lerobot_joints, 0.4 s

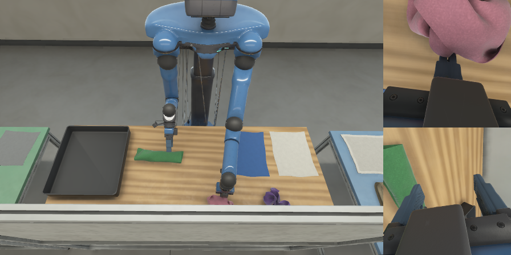R joints -3 -9 145 -2 -90 -88, 464 -204 178, 71 0 -71, 71 0 71, 84. L joints -10 49 44 0 -91 5, 698 107 47, 4 0 -100, -8 -100 0, 2. Torso joints 686. Base. Camera 1026 -81 1278, -54 0 -84, -1 100 1
{"right_j1.pos": -2.9, "right_j2.pos": -9.5, "right_j3.pos": 144.9, "right_j4.pos": -2.1, "right_j5.pos": -90.4, "right_j6.pos": -87.8, "right_grip.pos": 89, "left_j1.pos": -10.1, "left_j2.pos": 49.2, "left_j3.pos": 43.8, "left_j4.pos": -0.4, "left_j5.pos": -90.7, "left_j6.pos": 5.4, "left_grip.pos": 2, "t1.pos": 685.8, "forward.pos": 0.0, "left.pos": 0.0, "turn_left.pos": 0.0}

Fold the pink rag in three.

{"right_j1.pos": -3.0, "right_j2.pos": -9.5, "right_j3.pos": 144.9, "right_j4.pos": -2.2, "right_j5.pos": -90.3, "right_j6.pos": -87.7, "right_grip.pos": 89, "left_j1.pos": -11.0, "left_j2.pos": 43.6, "left_j3.pos": 62.4, "left_j4.pos": -1.6, "left_j5.pos": -97.3, "left_j6.pos": -3.7, "left_grip.pos": 2, "t1.pos": 685.8, "forward.pos": -0.1, "left.pos": 0.2, "turn_left.pos": 0.0}
